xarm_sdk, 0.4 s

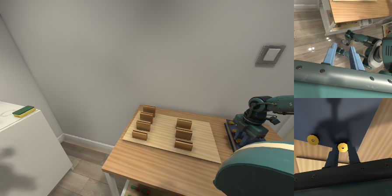R 215 -611 837, 0 0 -100, -93 36 0, 23. L 399 208 1132, -6 -56 -83, -91 -32 28, 32. Base. Head -28 30. Camera 109 -43 1281, 76 -41 -50, -48 -88 0
right.set_servo_cartesian([214.7, -611.3, 836.7, 179.9, 0.2, -110.9])
right.set_gripper_position(178)
left.set_servo_cartesian([399.0, 208.5, 1132.1, 161.6, -29.3, -61.5])
left.set_gripper_position(250)
base.move(0.0, 0.0, 0.0)
head.move(-28.5, 29.8)

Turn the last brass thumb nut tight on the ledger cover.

right.set_servo_cartesian([214.0, -613.2, 836.7, 180.1, -0.3, -151.1])
right.set_gripper_position(1)
left.set_servo_cartesian([399.3, 208.2, 1132.1, 161.6, -29.3, -61.5])
